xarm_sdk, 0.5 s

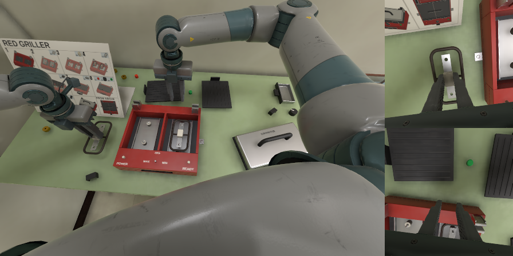R 539 -94 92, -2 0 -100, -40 -92 1, 34. L 480 253 67, 1 0 -100, -38 -92 0, 21. Base. Camera 119 -20 585, 46 -16 -87, -32 -95 0
right.set_servo_cartesian([539.5, -93.8, 91.9, 179.7, 1.2, -23.6])
right.set_gripper_position(229)
left.set_servo_cartesian([480.2, 252.7, 66.6, 180.0, -0.4, -22.4])
left.set_gripper_position(142)
base.move(0.0, 0.0, 0.0)

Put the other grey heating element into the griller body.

right.set_servo_cartesian([670.3, -125.6, 81.0, 179.7, 0.2, -23.6])
right.set_gripper_position(249)
left.set_servo_cartesian([464.5, 149.8, 107.6, 180.1, -0.1, -22.9])
left.set_gripper_position(79)
